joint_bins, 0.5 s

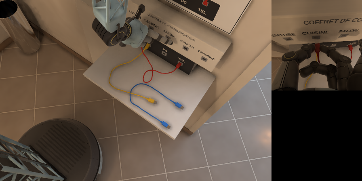R joints 35 60 10 123 -18 -45 80, 684 -214 1055, 71 -4 -70, -9 -100 -4, 10, tips 0 -16 178, 30 115 164, 0 18 176, -30 -25 120. Torso joints 858. Camera 163 -539 1780, 35 24 -91, 60 -80 2

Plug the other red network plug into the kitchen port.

122 127 126 128 138 127 124 0 128 128 128 128 128 128 128 128 128 128 128 128 128
